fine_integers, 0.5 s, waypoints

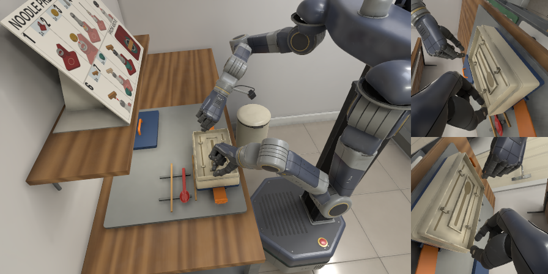R 474 -57 921, 52 -15 -84, 29 96 1, 2, tips 16 34 123, 17 59 124, 7 44 67, -10 41 58, -22 40 53. L 456 143 912, 62 7 -78, -12 99 0, 0, tips 15 -37 123, 16 -57 124, 7 -45 63, -10 -43 56, -22 -42 51. Base. Camera 502 597 1534, -3 -70 -72, -99 10 -5
47362,-5659,92145,3786,25488,-1025,228,1642,3394,12320,1693,5870,12401,653,4373,6662,-976,4127,5827,-2195,4044,5272,45640,14260,91202,-1490,24652,467,0,1548,-3680,12298,1624,-5727,12383,655,-4459,6264,-992,-4303,5570,-2184,-4189,5094,0,0,0

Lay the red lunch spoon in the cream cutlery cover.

52154,-3623,93113,11171,27261,-1160,738,1557,3081,12396,1537,6287,12540,655,4333,7331,-978,4059,6527,-2152,3975,5866,49026,13992,91732,-8102,27519,1083,667,1515,-3136,12428,1486,-6198,12513,663,-4314,7228,-980,-4059,6462,-2169,-4022,5774,-3,-3,1
